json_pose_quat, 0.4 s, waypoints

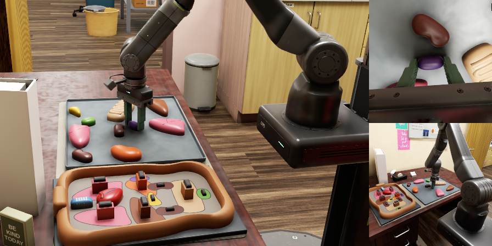R 535 -201 775, 0 0 -100, 53 -85 0, 47. Camera 750 1120 1401, -25 -87 -42, -97 25 5
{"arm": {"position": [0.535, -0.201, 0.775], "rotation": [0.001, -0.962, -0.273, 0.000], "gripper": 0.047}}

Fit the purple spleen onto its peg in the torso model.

{"arm": {"position": [0.535, -0.201, 0.783], "rotation": [-0.001, -0.963, -0.269, 0.002], "gripper": 0.037}}
